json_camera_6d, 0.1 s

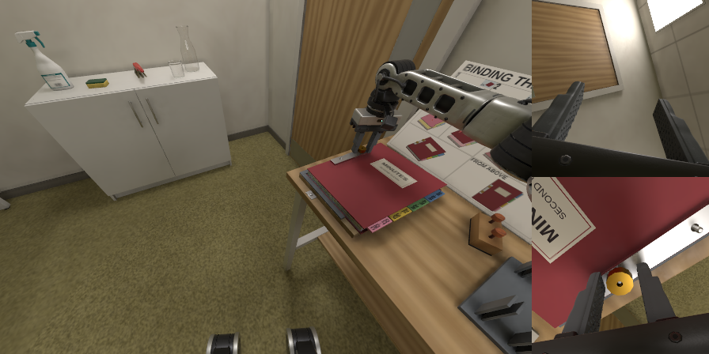R 299 -89 584, 0 71 71, -100 3 -3, 34. L -401 -130 164, 39 -92 4, -21 -13 -97, 70. Base. Camera 413, 0 -71 -71
{"right": {"position": [0.299, -0.089, 0.584], "rotation": [0.046, 0.705, -0.708, -0.999, 0.032, -0.034], "gripper": 0.034}, "left": {"position": [-0.401, -0.130, 0.164], "rotation": [-0.897, -0.368, 0.244, -0.210, -0.129, -0.969], "gripper": 0.070}, "base": [0.000, 0.000, 0.000]}

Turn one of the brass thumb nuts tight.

{"right": {"position": [0.299, -0.089, 0.584], "rotation": [0.044, 0.705, -0.708, -0.999, 0.030, -0.032], "gripper": 0.000}, "left": {"position": [-0.401, -0.130, 0.164], "rotation": [-0.897, -0.368, 0.244, -0.210, -0.129, -0.969], "gripper": 0.070}, "base": [0.000, 0.000, 0.000]}
